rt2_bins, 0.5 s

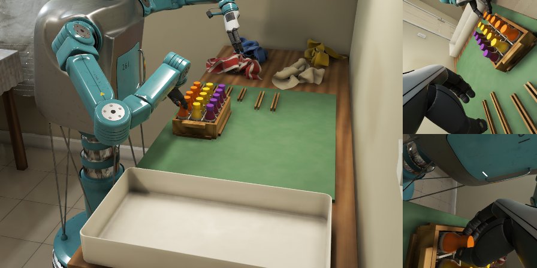R 341 -47 915, 32 36 -88, -74 68 1, 22, tips 14 28 125, 21 65 125, 4 65 125. L 460 332 1004, 37 2 -93, -20 98 -7, 42, tips 15 -18 125, 21 -76 125, 4 -75 125. Base. Camera 764 -1460 1560, -22 86 -46, 97 24 0

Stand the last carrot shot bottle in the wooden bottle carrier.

0 130 123 150 128 128 126 101 128 111 128 128 145 128 128 145 128 128 128 128 128 128 128 142 128 128 128 128 128 128 128 128 128 128 128 128
